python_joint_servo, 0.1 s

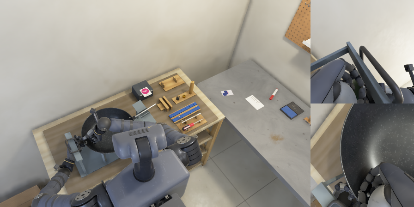R joints 48 9 -60 89 41 -75 145, 552 116 177, 14 87 -48, 34 -50 -80, 0, tips 17 35 106, 19 53 107, 7 45 63, -10 43 56, -22 41 51. L joints 44 36 -90 60 47 65 112, 557 117 178, -4 -94 35, -99 -1 -14, 0, tips 17 -36 105, 19 -55 107, 7 -44 65, -10 -43 57, -22 -41 52. Torso joints 772. Base. Camera -294 184 1478, 52 -34 -78, -52 -85 2
right.servo_j([0.842, 0.166, -1.051, 1.550, 0.720, -1.318, 2.523])
right.gripper.move(0.000)
right.move_thumb(0.017, 0.035, 0.106)
right.move_index(0.019, 0.053, 0.107)
right.move_middle(0.007, 0.045, 0.063)
right.move_ring(-0.010, 0.043, 0.056)
right.move_little(-0.022, 0.041, 0.051)
left.servo_j([0.763, 0.626, -1.572, 1.050, 0.814, 1.140, 1.956])
left.gripper.move(0.000)
left.move_thumb(0.017, -0.036, 0.105)
left.move_index(0.019, -0.055, 0.107)
left.move_middle(0.007, -0.044, 0.065)
left.move_ring(-0.010, -0.043, 0.057)
left.move_little(-0.022, -0.041, 0.052)
torso.move(0.772)
base.move(0.000, 0.000, 0.000)

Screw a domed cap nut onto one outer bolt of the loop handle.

right.servo_j([0.857, 0.098, -0.962, 1.439, 0.855, -1.450, 2.623])
right.move_thumb(0.019, 0.041, 0.103)
right.move_index(0.020, 0.049, 0.105)
right.move_middle(0.007, 0.044, 0.063)
right.move_little(-0.021, 0.040, 0.052)
left.servo_j([0.763, 0.629, -1.571, 1.060, 0.815, 1.135, 1.950])
left.move_thumb(0.019, -0.039, 0.104)
left.move_index(0.020, -0.051, 0.105)
left.move_little(-0.022, -0.041, 0.053)
